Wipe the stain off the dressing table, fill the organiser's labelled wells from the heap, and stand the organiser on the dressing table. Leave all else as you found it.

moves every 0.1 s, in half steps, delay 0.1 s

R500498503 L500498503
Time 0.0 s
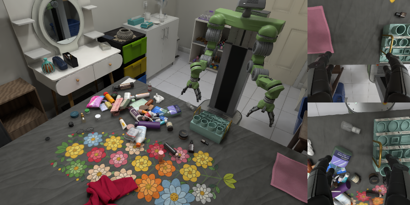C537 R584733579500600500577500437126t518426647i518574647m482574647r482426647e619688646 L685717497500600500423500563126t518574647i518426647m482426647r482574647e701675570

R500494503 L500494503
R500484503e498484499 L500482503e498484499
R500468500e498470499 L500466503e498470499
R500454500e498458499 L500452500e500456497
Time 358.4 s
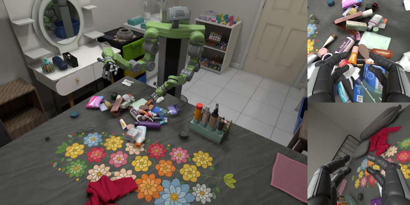C537 R432671547521517404437577500040t518472647i518528646m482528647r482472647e464707648 L503747585437577514538515591049t518532647i518467647m482468647r482533647e582721640

R416500545500520503500 L430542575519508521500
R435498534499516502500 L427540575519508521500
R457498524499510502500 L429540573520506519500
R478498513 L431538573520504517500
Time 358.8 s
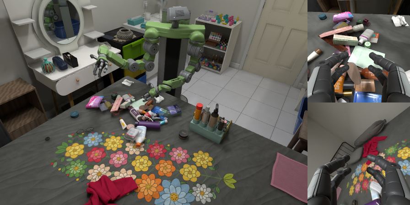C537 R414671555508517402436576508040t518472647i518528646m482528647r482472647e460706652 L488756601428564528543509590049t518532647i518467647m482468647r482533647e580727644

L436536567517504514500
R502498501 L450528554514502512500
L465518539511500509500
L483508520505500507500
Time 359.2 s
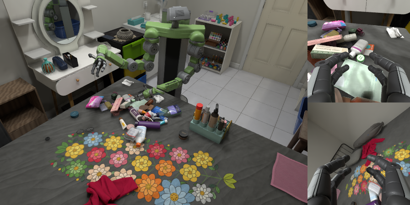C537 R410671557506517402436576509040t518472647i518528646m482528647r482472647e458706652 L474763616423552538545500589049t518532647i518467647m482468647r482533647e577732647

hold
L500498500
hold
hold
hold
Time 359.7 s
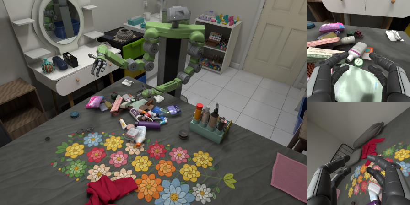C537 R411671557506517402436576509040t518472647i518528646m482528647r482472647e459706652 L472764618422550539545500589049t518532647i518467647m482468647r482533647e577733647

hold
L500502503500494500500
L499504507500486500500
L495508512500478500500
L493510515500470500500
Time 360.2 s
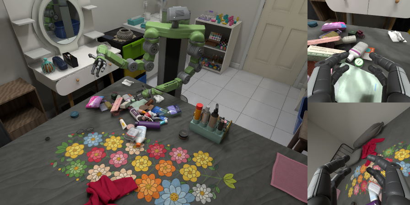C537 R411671557506517402436576509040t518472647i518528646m482528647r482472647e459706652 L471765619419550532537500593049t518532647i518467647m482468647r482533647e579734651

L492514519500464500500
L492514519500462500500
L490518518500462500500
L484520516500466500500
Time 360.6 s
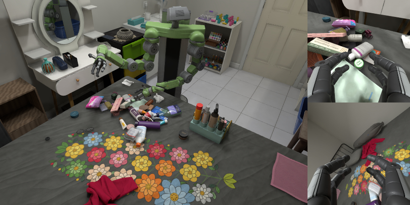C537 R411671557506517402436576509040t518472647i518528646m482528647r482472647e458706652 L469768621415550513515499599049t518532647i518467647m482468647r482533647e585736658

L475530511499478502500
L469538506
L472536503
L479524501
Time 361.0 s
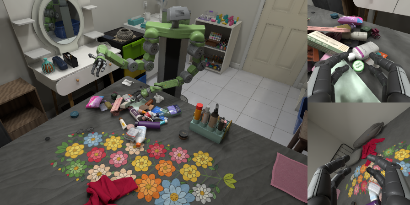C537 R410671557506517402436576510040t518472647i518528646m482528647r482472647e459706652 L463776623413550502502500600049t518532647i518467647m482468647r482533647e584738660

L490512502
hold
L502498501
hold
hold
